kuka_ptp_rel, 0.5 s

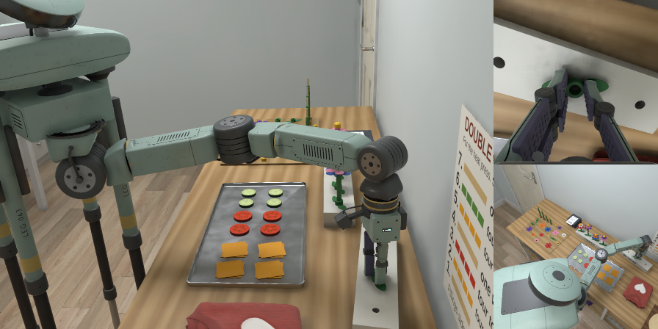R joints -54 97 89 53 85 95 129, 821 310 869, 0 0 -100, 78 -62 0, 19. Torso joints 616. Base. Camera 1285 -408 1479, -70 60 -40, 67 74 -7

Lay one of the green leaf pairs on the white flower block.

PTP_REL {A1 0.15, A2 -0.06, A3 0.04, A4 -0.20, A5 0.05, A6 -0.02, A7 0.04}
GRIP(31.8)
